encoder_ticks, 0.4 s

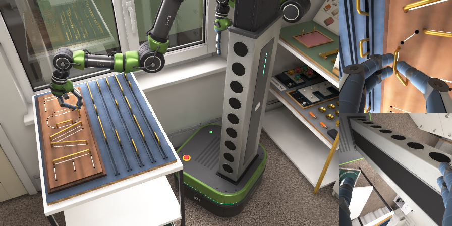R joints 0 -51 143 -160 92 3, 66 -144 911, -65 27 -71, -76 -20 62, 126, tips 0 -75 146, 12 74 147, -12 74 147. L joints 47 16 88 -6 -79 -167, 410 586 860, -14 -22 -97, 48 84 -25, 4, tips 0 11 146, 12 -10 147, -12 -10 147. Torso joints 661. Base. Camera -614 1145 1754, 49 -56 -67, -78 -62 -5
2042,1468,3677,223,3097,2080,126,0,-75,146,12,74,147,-12,74,147,2586,2227,3046,1978,1152,144,4,0,11,146,12,-10,147,-12,-10,147,661,0,0,2048

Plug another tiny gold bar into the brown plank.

2041,1469,3677,223,3097,2082,126,0,-75,146,12,74,147,-12,74,147,2586,2199,3058,1980,1201,143,0,0,0,142,12,-1,144,-12,-2,144,661,0,0,2048
